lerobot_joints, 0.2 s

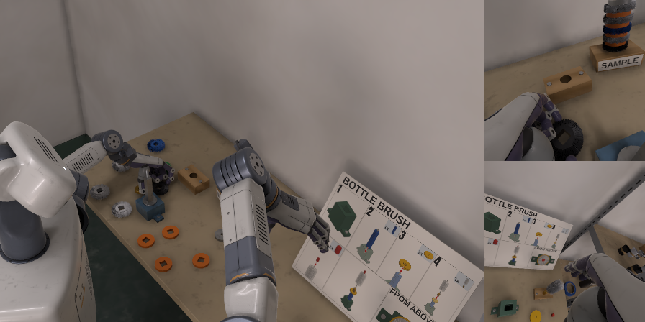R joints 111 11 -81 96 -106 97 -97, 518 59 1214, 0 0 -100, 100 0 0, 96, tips 15 -12 123, 21 106 124, 4 106 125, -13 107 122, -28 104 102. L joints -35 35 56 81 83 -60 -18, 261 662 804, 23 -35 -91, -84 -54 0, 34, tips 16 -13 111, 16 -80 111, 6 -43 75, -10 -40 66, -22 -39 59. Torso joints 725. Base. Camera 299 -742 2116, 11 75 -65, 99 -12 3
{"right_j1.pos": 110.6, "right_j2.pos": 10.9, "right_j3.pos": -81.4, "right_j4.pos": 95.7, "right_j5.pos": -105.6, "right_j6.pos": 96.8, "right_j7.pos": -97.3, "right_grip.pos": 100, "right_thumb_x.pos": 15.0, "right_thumb_y.pos": -12.0, "right_thumb_z.pos": 123.1, "right_index_x.pos": 21.1, "right_index_y.pos": 105.6, "right_index_z.pos": 124.2, "right_middle_x.pos": 4.0, "right_middle_y.pos": 106.3, "right_middle_z.pos": 125.3, "right_ring_x.pos": -12.5, "right_ring_y.pos": 106.7, "right_ring_z.pos": 121.6, "right_little_x.pos": -28.1, "right_little_y.pos": 104.4, "right_little_z.pos": 102.2, "left_j1.pos": -35.1, "left_j2.pos": 35.1, "left_j3.pos": 56.0, "left_j4.pos": 81.3, "left_j5.pos": 82.7, "left_j6.pos": -59.7, "left_j7.pos": -18.4, "left_grip.pos": 35, "left_thumb_x.pos": 15.6, "left_thumb_y.pos": -13.0, "left_thumb_z.pos": 110.6, "left_index_x.pos": 15.8, "left_index_y.pos": -79.7, "left_index_z.pos": 110.6, "left_middle_x.pos": 6.1, "left_middle_y.pos": -43.4, "left_middle_z.pos": 74.6, "left_ring_x.pos": -9.8, "left_ring_y.pos": -39.9, "left_ring_z.pos": 66.5, "left_little_x.pos": -21.5, "left_little_y.pos": -39.0, "left_little_z.pos": 59.3, "t1.pos": 724.8, "forward.pos": 0.0, "left.pos": 0.0, "turn_left.pos": 0.0}

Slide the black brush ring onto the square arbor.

{"right_j1.pos": 110.6, "right_j2.pos": 10.9, "right_j3.pos": -81.4, "right_j4.pos": 95.7, "right_j5.pos": -105.6, "right_j6.pos": 96.8, "right_j7.pos": -97.3, "right_grip.pos": 100, "right_thumb_x.pos": 14.9, "right_thumb_y.pos": -12.0, "right_thumb_z.pos": 123.1, "right_index_x.pos": 21.1, "right_index_y.pos": 105.6, "right_index_z.pos": 124.3, "right_middle_x.pos": 3.9, "right_middle_y.pos": 106.3, "right_middle_z.pos": 125.3, "right_ring_x.pos": -12.6, "right_ring_y.pos": 106.7, "right_ring_z.pos": 121.6, "right_little_x.pos": -28.2, "right_little_y.pos": 104.3, "right_little_z.pos": 102.2, "left_j1.pos": -35.0, "left_j2.pos": 35.0, "left_j3.pos": 55.9, "left_j4.pos": 81.2, "left_j5.pos": 82.6, "left_j6.pos": -59.5, "left_j7.pos": -18.5, "left_grip.pos": 17, "left_thumb_x.pos": 16.0, "left_thumb_y.pos": -18.6, "left_thumb_z.pos": 108.7, "left_index_x.pos": 15.8, "left_index_y.pos": -74.6, "left_index_z.pos": 109.5, "left_middle_x.pos": 6.1, "left_middle_y.pos": -43.3, "left_middle_z.pos": 74.6, "left_ring_x.pos": -10.6, "left_ring_y.pos": -40.0, "left_ring_z.pos": 65.9, "left_little_x.pos": -21.0, "left_little_y.pos": -39.8, "left_little_z.pos": 59.8, "t1.pos": 724.8, "forward.pos": -0.1, "left.pos": 0.0, "turn_left.pos": 0.0}
